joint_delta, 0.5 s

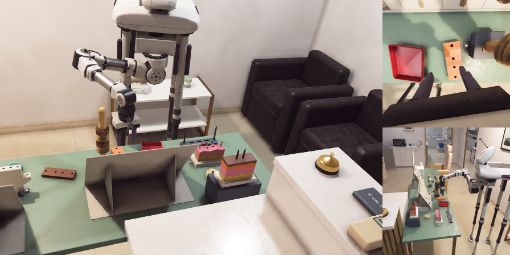R joints 79 103 -88 121 -77 84 15, 632 -118 96, 0 1 -100, 46 -89 -1, 61. Torso joints 561. Base. Camera 1952 -63 1061, -82 14 -55, 9 99 12

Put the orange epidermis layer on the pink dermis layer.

R504476447479451472512500 B500500500
